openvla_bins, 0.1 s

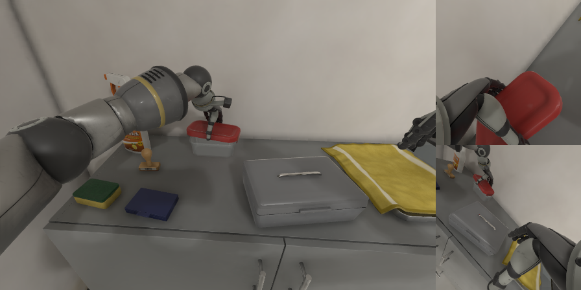R 292 22 251, 0 85 53, -8 -52 85, 81, tips 12 -10 103, 18 88 105, 3 89 105, -11 90 103, -24 86 87. L -11 -48 627, -1 85 53, -30 50 -81, 81, tips 12 15 101, 18 -93 102, 3 -92 104, -10 -92 101, -23 -85 87. Camera 393, 0 -85 -53

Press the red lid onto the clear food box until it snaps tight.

128 128 128 128 128 128 255 128 128 128 128 128 128 128 128 128 128 128 128 128 128 128 128 127 135 128 121 123 253 128 128 128 128 127 127 128 128 128 128 128 128 128 128 128
